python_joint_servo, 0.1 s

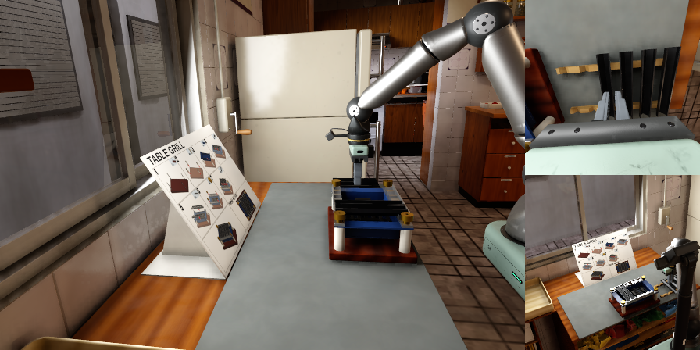R joints 20 21 -8 109 3 50 -30, 459 -211 66, 0 0 -100, 0 -100 0, 9. Torso joints 480. Base. Camera 568 865 410, 17 -94 -29, -98 -17 -5
arm.servo_j([0.356, 0.367, -0.133, 1.904, 0.059, 0.879, -0.516])
arm.gripper.move(0.009)
torso.move(0.480)
base.move(0.000, 0.000, 0.000)

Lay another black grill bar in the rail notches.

arm.servo_j([0.359, 0.395, -0.130, 1.923, 0.065, 0.832, -0.521])
arm.gripper.move(0.010)
